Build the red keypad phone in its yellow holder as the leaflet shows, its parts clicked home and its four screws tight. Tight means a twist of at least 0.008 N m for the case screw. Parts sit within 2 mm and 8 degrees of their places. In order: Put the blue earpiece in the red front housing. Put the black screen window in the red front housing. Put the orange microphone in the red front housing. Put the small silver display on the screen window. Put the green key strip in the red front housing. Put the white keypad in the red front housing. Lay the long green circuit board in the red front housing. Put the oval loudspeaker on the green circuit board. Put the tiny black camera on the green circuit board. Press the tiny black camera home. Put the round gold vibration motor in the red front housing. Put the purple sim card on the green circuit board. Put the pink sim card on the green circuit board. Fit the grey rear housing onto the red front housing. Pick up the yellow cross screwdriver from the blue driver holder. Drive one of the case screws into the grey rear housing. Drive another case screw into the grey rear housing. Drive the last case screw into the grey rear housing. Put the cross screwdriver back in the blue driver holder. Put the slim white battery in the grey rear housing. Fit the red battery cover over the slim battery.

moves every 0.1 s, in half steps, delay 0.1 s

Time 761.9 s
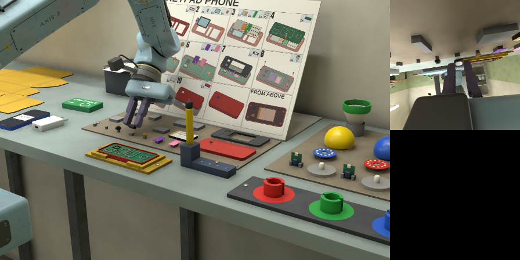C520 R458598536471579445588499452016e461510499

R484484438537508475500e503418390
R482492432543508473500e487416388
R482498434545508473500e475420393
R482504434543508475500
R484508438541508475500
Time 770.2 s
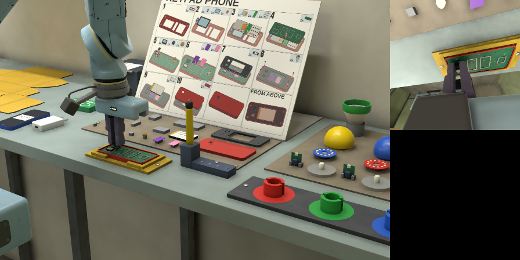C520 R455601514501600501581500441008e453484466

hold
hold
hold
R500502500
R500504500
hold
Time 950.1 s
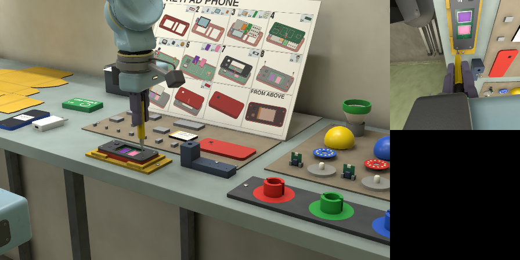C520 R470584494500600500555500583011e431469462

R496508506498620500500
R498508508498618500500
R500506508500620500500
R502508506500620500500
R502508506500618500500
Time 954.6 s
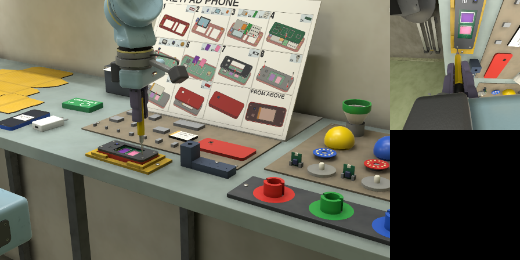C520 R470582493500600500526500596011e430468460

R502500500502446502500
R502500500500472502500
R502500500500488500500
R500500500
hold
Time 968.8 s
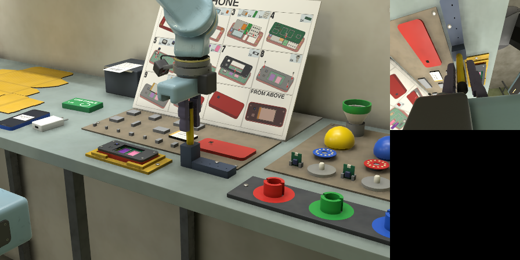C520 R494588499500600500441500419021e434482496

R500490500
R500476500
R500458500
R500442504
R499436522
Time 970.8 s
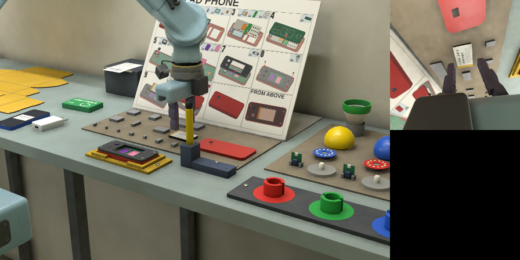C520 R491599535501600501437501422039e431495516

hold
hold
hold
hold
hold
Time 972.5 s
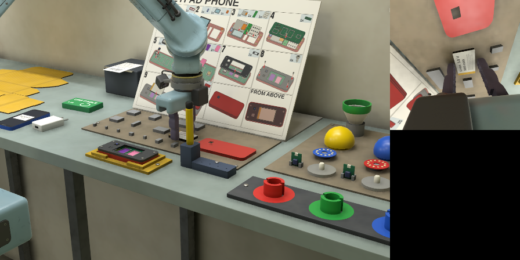C520 R491604535501600501437501422039e433498517

hold
R500500500
hold
hold
hold
R500490500
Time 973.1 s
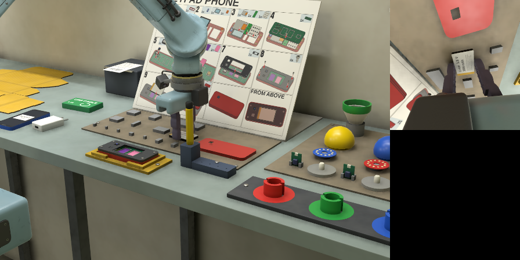C520 R491604535501600501437501422033e433498517

R498480498
R488468488
R475462475500498500500
R459468455500496500500
R444478441
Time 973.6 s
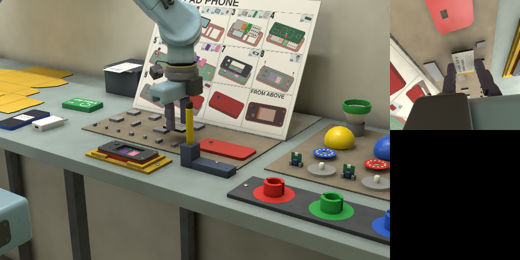C520 R486597530501600501438501422033e428490512

R436486436500496500500
R436492436500496502500
R440502439500496502500
R449508445
R461514457498498500500
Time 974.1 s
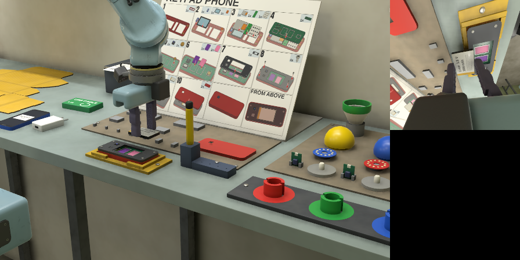C520 R471595514501600501440501420033e422480503

R475516473
R488516490500498502500
R496510498
R500506498500500500500
R500504500
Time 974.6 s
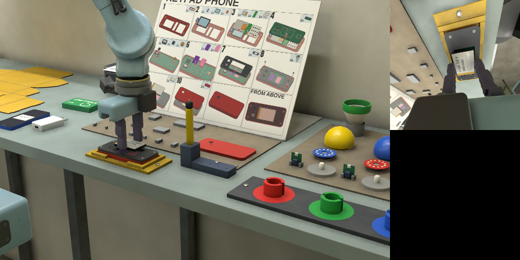C520 R466599509500600501442501419033e423479500

hold
hold
hold
R498504498
R496508496
R496510496
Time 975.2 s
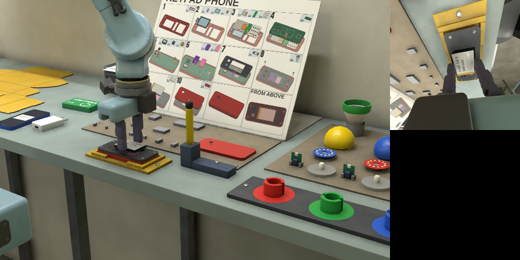C520 R466600509500600501441501419033e424479501

R500508498
hold
R500502500
hold
hold
hold
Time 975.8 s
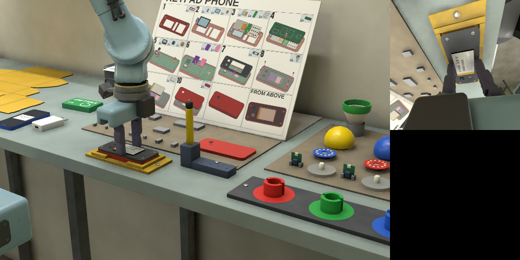C520 R466601509500600501441501419033e425480501

R500500500500500500505
hold
hold
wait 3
R502500502
R502498504
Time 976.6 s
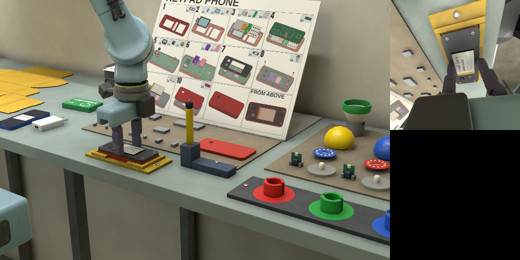C520 R466601509500600501441501419038e425480501

R502492502
R498488500
R492494490
R488500484
R492502488
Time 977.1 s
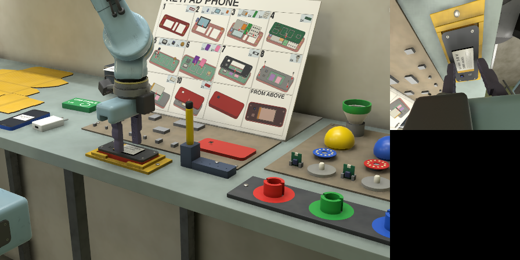C520 R465600508500600501441501419038e423478500

hold
hold
R500500498500500500475
hold
hold
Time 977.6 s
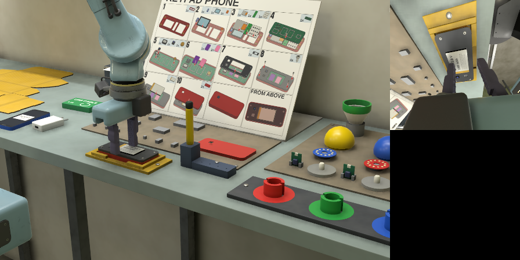C520 R464600507500600501441501419038e424478499

hold
hold
hold
hold
R500504500
R500510500
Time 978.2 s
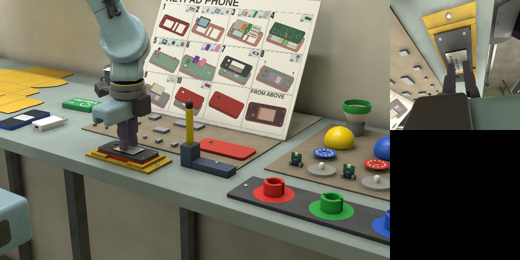C520 R464600507500600501441501419013e424478499

hold
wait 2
R500508502
R500512502
R500516502
R500520502
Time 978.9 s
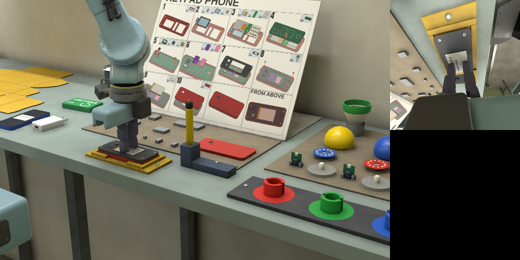C520 R464601507501600501441501419013e425479500

hold
hold
R500524502
R500528502
hold
hold
R500532502
R500536502
hold
hold
R500540502
R500542502
R500544502
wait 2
R500548502
R500550502
R504502502
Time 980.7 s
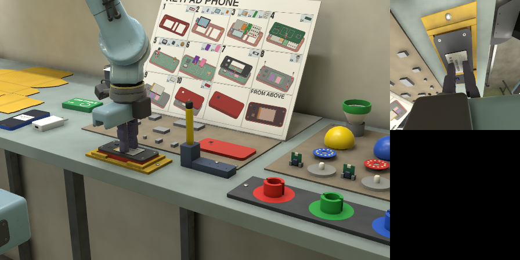C520 R464601507501600501441501419013e425479500

hold
hold
hold
hold
R502494504
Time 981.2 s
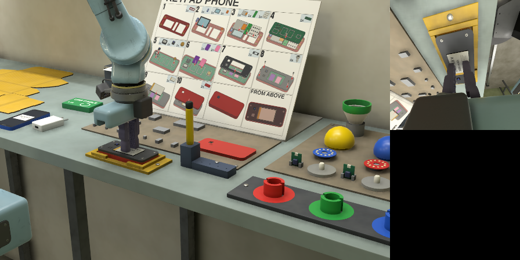C520 R464601507500600501441501419013e424479500

R508484510
R523480525
R541482543
R562486558
R576488560500500500540
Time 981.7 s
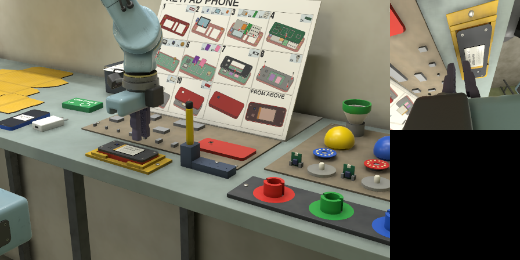C520 R471597514500600501441501419013e423480502

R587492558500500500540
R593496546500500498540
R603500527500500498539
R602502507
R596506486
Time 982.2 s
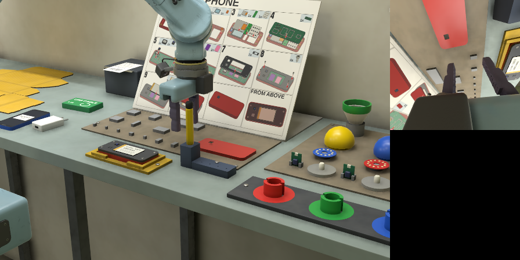C520 R496595525500600500441500419054e433491509

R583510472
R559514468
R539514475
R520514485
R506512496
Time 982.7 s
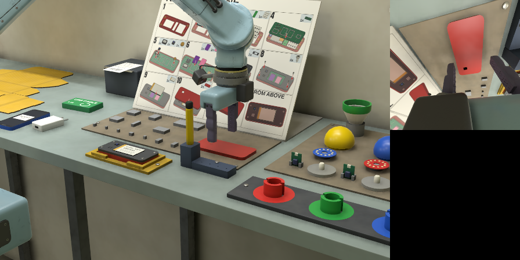C520 R513599518501600500441501419060e447500506

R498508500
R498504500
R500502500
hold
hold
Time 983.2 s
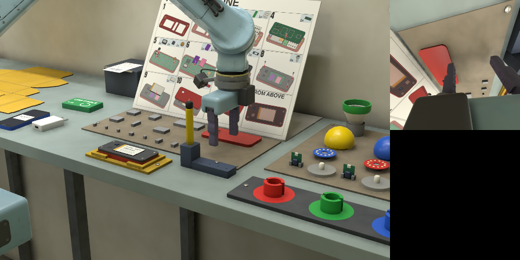C520 R513600519501600500441501419060e448500507

R500492502
R502484508
R507480526
R511482544
R514492560500498500500
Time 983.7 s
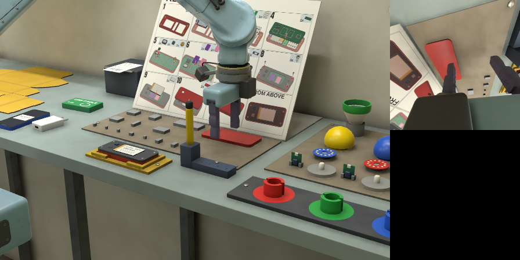C520 R514596522501600500441501419060e447500507

R516502564
R513514550
R509520532
R502516514
R500510506
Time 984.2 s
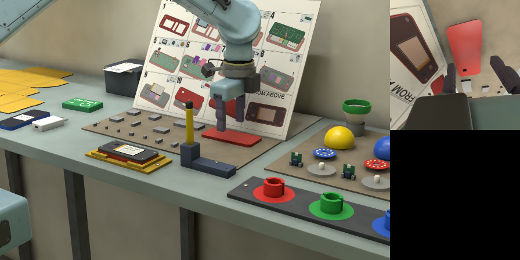C520 R517598535501600500442501418060e448508513

R500506500
R500504500
R500502500
hold
hold
R500514502
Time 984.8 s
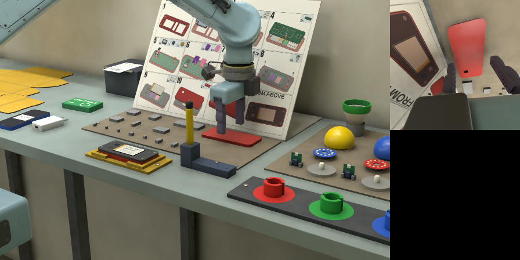C520 R517600535501600500442501418060e449509513

R500526502500498500500
R502526502
R502514500
R500508500
hold
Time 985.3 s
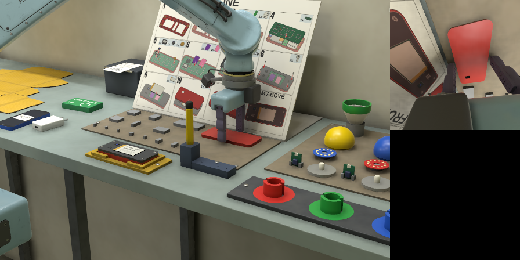C520 R518604535501600501443501418060e450512514

hold
R500500500500500500494
hold
hold
hold
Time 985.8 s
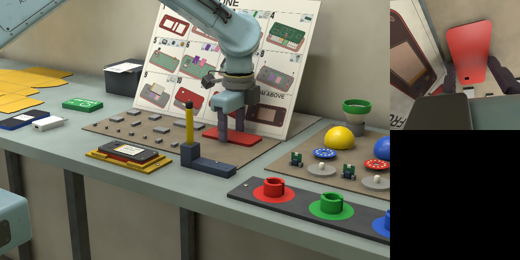C520 R517605535501600501443501418055e450512514

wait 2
R500490500
R498478498
R486468494
R470464491
R444470481
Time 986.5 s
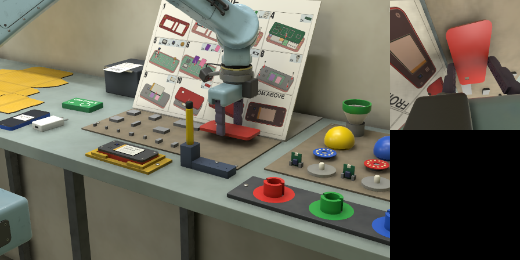C520 R516600535501600501443501418055e448509513

R423480474500502500500
R413488468
R415492466
R415496462
R415498460
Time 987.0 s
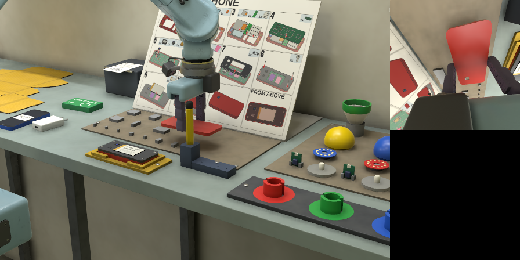C520 R492595526501600501442501418055e433490509

R415500458
R421502458498502502500
R427506458
R435508460
R451512469
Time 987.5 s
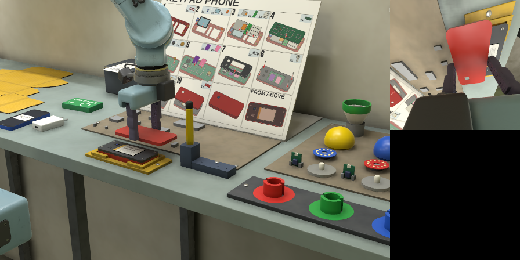C520 R473596516501600500441501419055e424482504

R467516479500500500500
R486516490
R496512498
R500506500
hold
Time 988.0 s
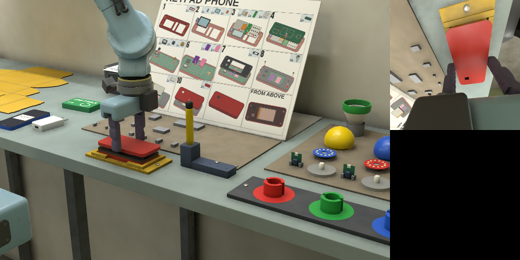C520 R467600512501600500441501419055e423480502

R500502500
R500502500
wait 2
R498502498
R496504496
R496506496
